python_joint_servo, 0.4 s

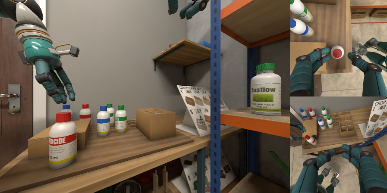R joints 125 44 -39 119 90 -100 154, 384 42 373, 47 42 -78, 66 -75 0, 15, tips 0 -16 145, 12 16 147, -12 16 147. L joints 105 130 -71 135 -60 70 -105, 342 348 195, 24 -25 -94, -70 -71 1, 45, tips 0 32 146, 12 -31 147, -12 -31 147. Torso joints 414. Base. Head 23 0. Camera 183 35 197, 92 39 0, 39 -92 0
right.servo_j([2.177, 0.771, -0.688, 2.084, 1.565, -1.743, 2.691])
right.gripper.move(0.015)
right.move_thumb(0.000, -0.016, 0.145)
right.move_index(0.012, 0.016, 0.147)
right.move_middle(-0.012, 0.016, 0.147)
left.servo_j([1.841, 2.264, -1.244, 2.350, -1.040, 1.221, -1.830])
left.gripper.move(0.045)
left.move_thumb(0.000, 0.032, 0.146)
left.move_index(0.012, -0.031, 0.147)
left.move_middle(-0.012, -0.031, 0.147)
torso.move(0.414)
base.move(0.000, 0.000, 0.000)
head.move(0.397, 0.001)

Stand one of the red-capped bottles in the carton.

right.move_index(0.012, 0.015, 0.147)
right.move_middle(-0.012, 0.015, 0.147)
left.servo_j([1.822, 2.271, -1.272, 2.359, -1.059, 1.186, -1.847])
left.gripper.move(0.046)
left.move_middle(-0.012, -0.030, 0.147)
